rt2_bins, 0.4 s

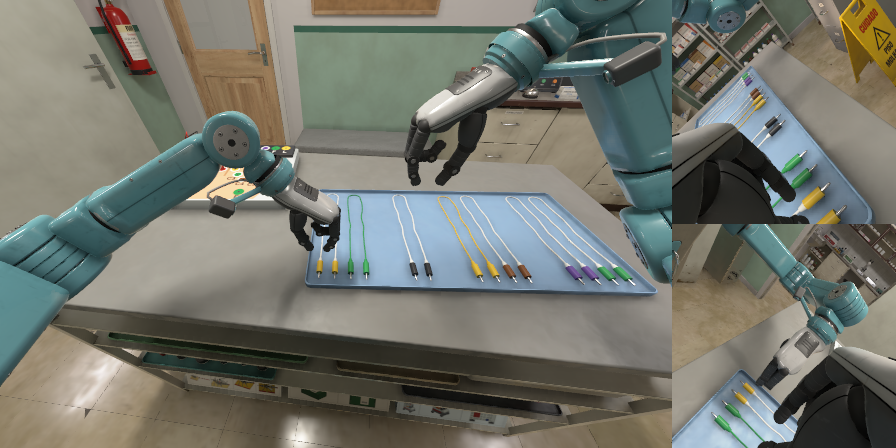R 492 -138 214, -2 0 -100, 0 100 0, 10, tips 15 29 124, 15 65 126, 7 43 74. L 482 33 73, 0 0 -100, 3 100 0, 7, tips 15 -31 124, 16 -63 126, 6 -43 74. Base. Head 0 43. Camera 202 0 390, 73 0 -68, 0 -100 0

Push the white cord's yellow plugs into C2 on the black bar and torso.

0 128 128 128 128 128 128 228 128 128 128 128 128 128 128 128 128 126 128 110 128 128 128 235 128 128 128 128 128 128 128 128 128 128 128 128 128 128
